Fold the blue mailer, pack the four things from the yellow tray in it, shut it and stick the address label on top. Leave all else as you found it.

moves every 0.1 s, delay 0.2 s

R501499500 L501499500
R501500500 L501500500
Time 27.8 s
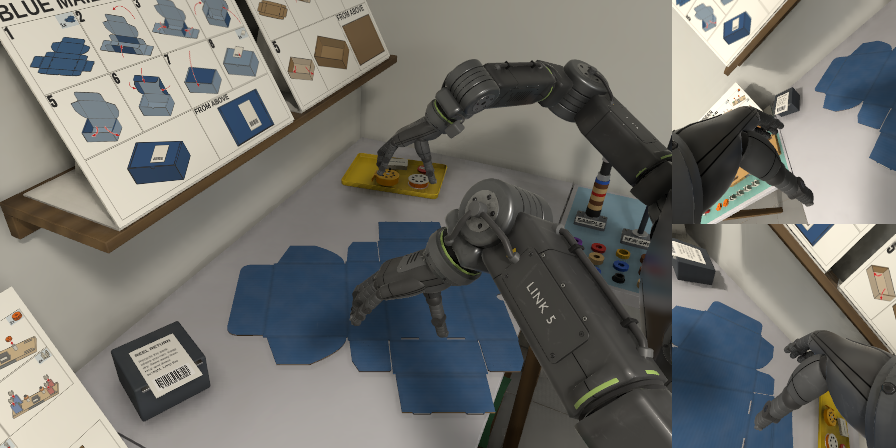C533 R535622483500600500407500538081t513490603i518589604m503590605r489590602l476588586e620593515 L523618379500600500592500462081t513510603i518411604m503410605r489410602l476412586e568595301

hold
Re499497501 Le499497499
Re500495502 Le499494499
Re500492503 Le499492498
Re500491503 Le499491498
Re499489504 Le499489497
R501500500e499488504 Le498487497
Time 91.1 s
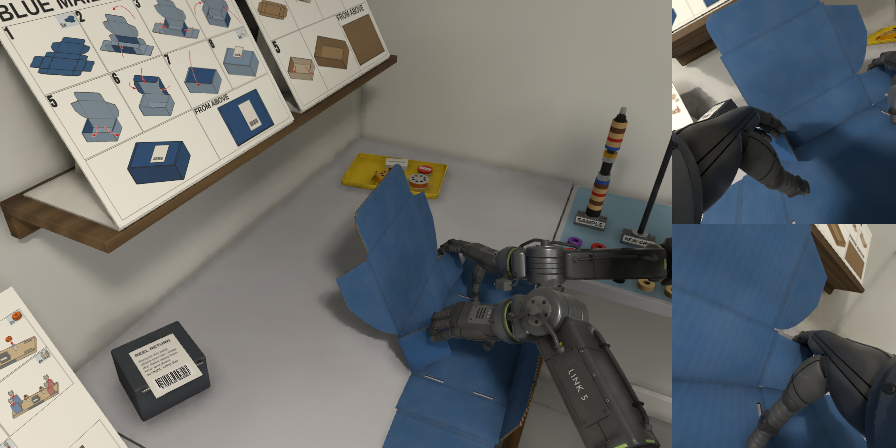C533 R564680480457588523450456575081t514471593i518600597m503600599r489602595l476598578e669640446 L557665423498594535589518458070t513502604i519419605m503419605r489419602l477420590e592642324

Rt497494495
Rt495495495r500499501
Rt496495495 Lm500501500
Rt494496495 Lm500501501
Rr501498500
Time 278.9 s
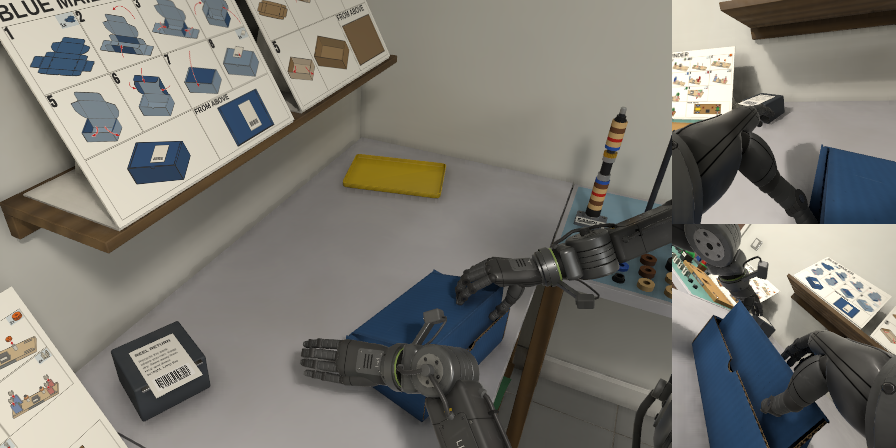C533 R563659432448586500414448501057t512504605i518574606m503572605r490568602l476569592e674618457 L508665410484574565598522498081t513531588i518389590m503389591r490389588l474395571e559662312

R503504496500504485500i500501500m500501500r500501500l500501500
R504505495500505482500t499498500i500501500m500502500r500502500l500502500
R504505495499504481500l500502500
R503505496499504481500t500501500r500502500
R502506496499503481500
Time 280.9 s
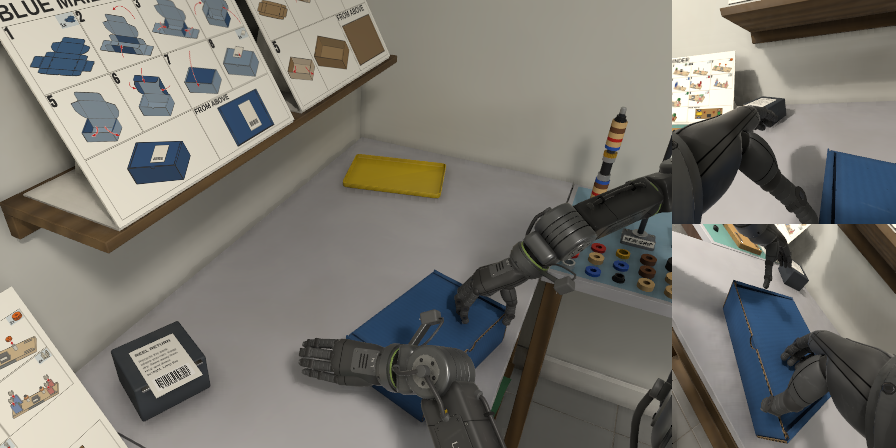C533 R567662433501600500400501508043t513514605i517568605m503571605r490574602l477575592e658613464 L503661407482574564596528495081t511522597i518401599m503400600r490400597l477405581e556661309

R490481553500471500500i500512501m500506501 L450480462498517526500t501496502i500514504m500513503r500512503l500510506e456467441
R486486558500468501500 L446486462498519527500t500494503i500511502m500512501r500512501l500507504e460462441
R484489559500467501500 L444490461498519529500t500492504i500508501m500510501r500512500l500505503e466460447
R488491547500473502500i500501500 L444494463498520529500t500493503i500510500m500512500r500512500l500506503
R493493528 L445498465498519529500t500490502i500512500m500513500r500512500l500510502
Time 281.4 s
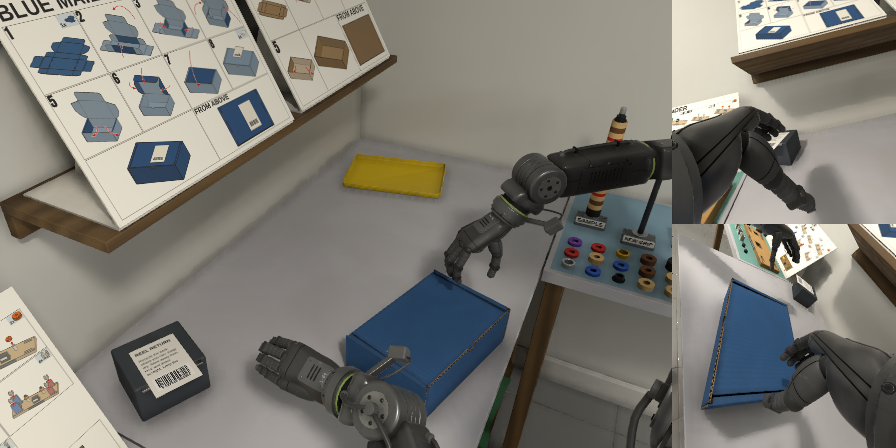C533 R563654454502600500405502470054t513507605i517573605m503573605r490574602l478574592e658604467 L484653393472568567578557474081t512513602i517420605m503419605r490420602l476419589e539649287

L446502470498519527500t500489502i500512500m500512500r500512500l500511502
R500498503500497501500 L447505474498518526500t500490501i500512500m500512500r500512500l500511500
L450514486498515521500t500488500i500505500m500505500r500505500l500505500
L454525500499511516500t500489500i500505500m500505500r500504500l500505500
L467526509499506509500t500489500
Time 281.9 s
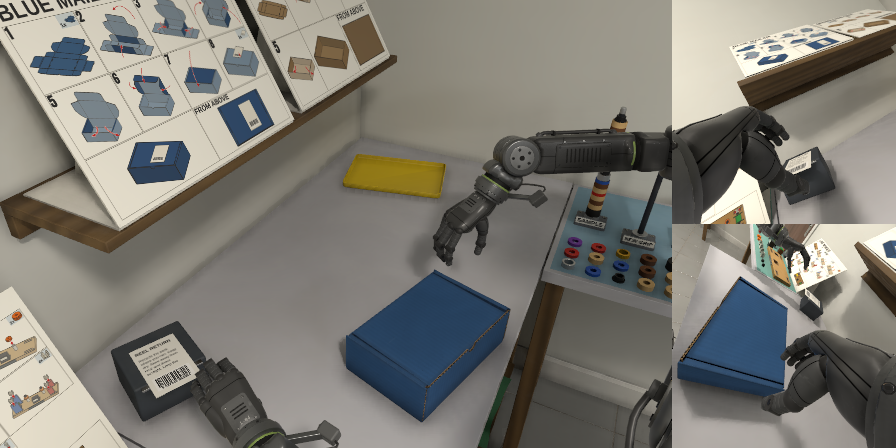C533 R561652461500600500410500456055t513506605i517573605m503573605r490574602l478574592e655604467 L462654382466559573544579457048t513498605i517437605m503437605r490437602l477434592e531641282

L482518509500503505500t500488500l500503500
L494508505t500494500i500504500m500502500
Lt500499500i501500500m500500501
Lt500498500i500499500m500499500
Lt500497500m500499500
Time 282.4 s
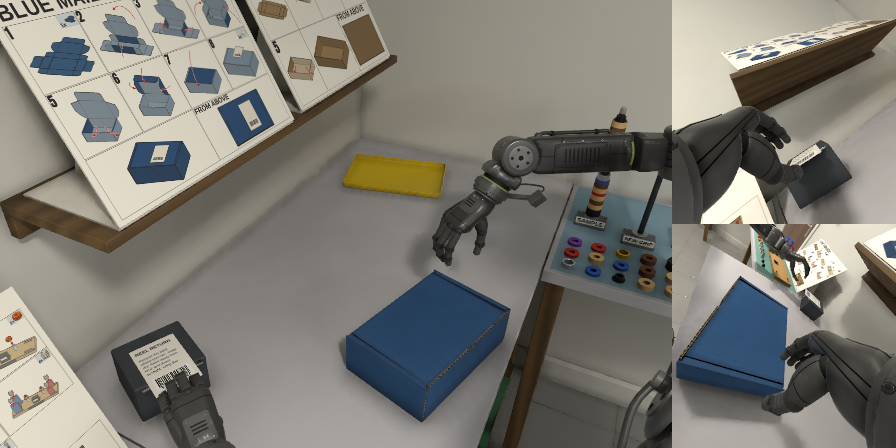C533 R561653461500600500410500456055t513506605i517573605m503573605r490574602l478574592e655604467 L453661385466556575534582454032t513485605i518441605m503440605r490439602l477437592e529643291

L500500500
L496505505
L490513513
L485519520500499500500
L482523525
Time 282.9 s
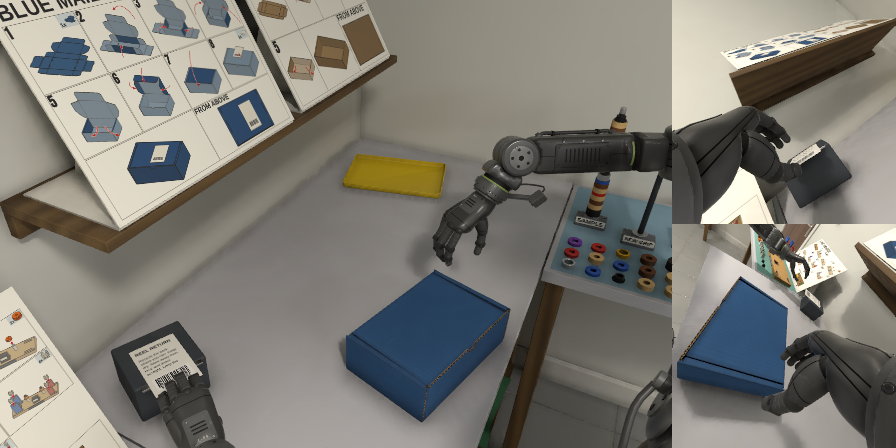C533 R561653461500600500410500456055t513506605i517573605m503573605r490574602l478574592e655604467 L452662386465556575534582454030t513482605i517439605m503439605r490439602l477437592e528644294

L483519524
L486511521
L488504518
L489501516
L489500515
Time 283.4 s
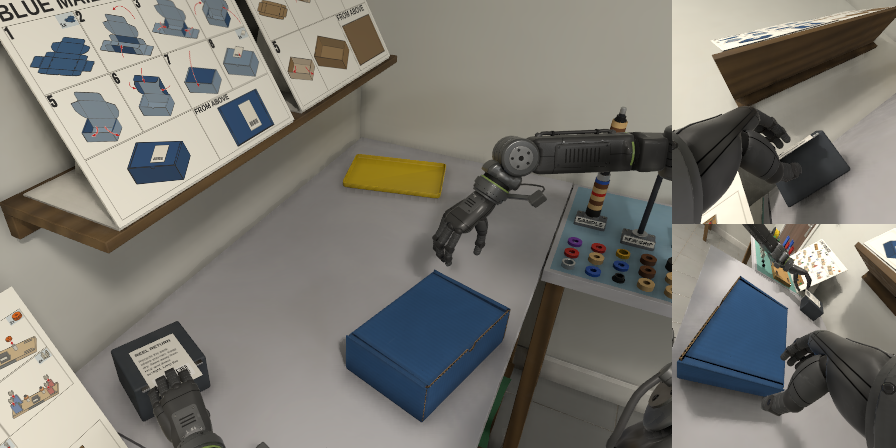C533 R561653461500600500410500456055t513506605i517573605m503573605r490574602l478574592e655604467 L445669395465556575534582455030t513482605i517439605m503439605r490439602l477437592e524644309

L489499515
L491499512
hold
hold
hold
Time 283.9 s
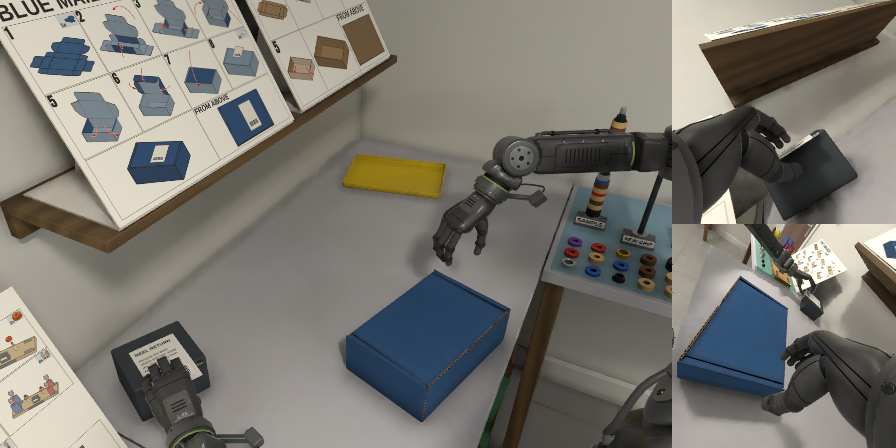C533 R561653461500600500410500456055t513506605i517573605m503573605r490574602l478574592e655604467 L441669400465556575535582455030t513482605i517439605m503439605r490439602l477437592e521641317

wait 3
L501497500t500496500i500504500m500504500r500504500l500504500
L502496500t500494500i500505500m500505500r500505500l500505500
Li500505500m500505500r500505500l500505500
L502497499t500495500i500505500m500505500r500505500l500505500
Lt500496500i500505500m500505500r500505500l500505500
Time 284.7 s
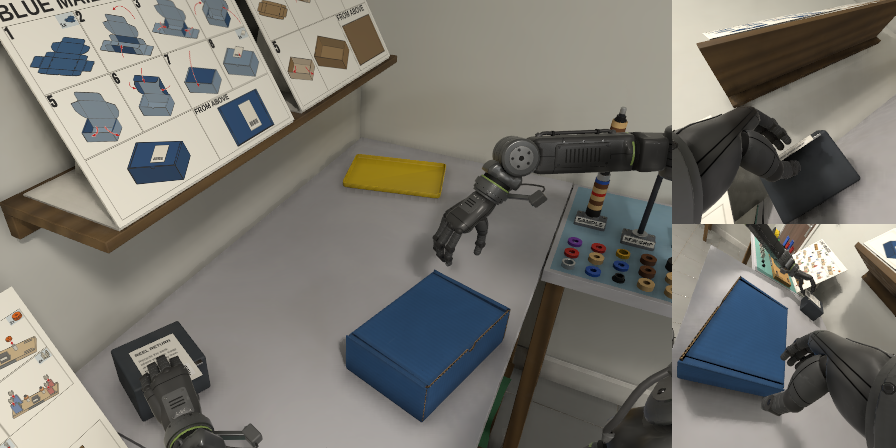C533 R561653461500600500410500456055t513506605i517573605m503573605r490574602l478574592e655604467 L441668401465556575535582454021t513477605i517444605m503444605r490443602l477442592e521641317

L501498499t500495500i500506500m500505500r500505500l500505500
Lt500495500i500506500m500505500r500505500l500505500
Lt500495500i500506500m500506500r500505500l500505500
Lt500495500i500506500m500506500r500505500l500505500
Lt500495500i500506500m500506500r500505500l500505500
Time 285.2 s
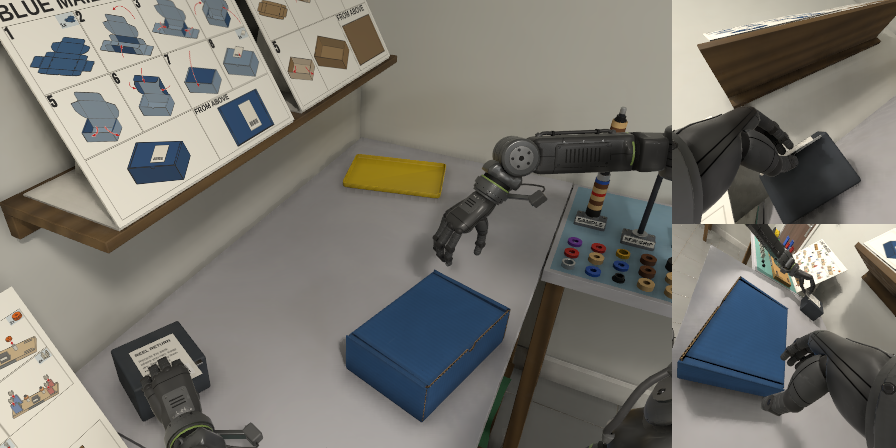C533 R561653461500600500410500456055t513506605i517573605m503573605r490574602l478574592e655604467 L441668401465556575535582454004t513470605i517453606m503452606r490452602l477450592e521641316

Lt500494499m500501499r500505500l500505500
Lt501486494i499508496m501505497r500507500l500507500
L500500500499500499500t503473486i499515492m501509495r500504498
Lt505465478i498521488m501512494r501508496
Lt505467479r502509496l501502499
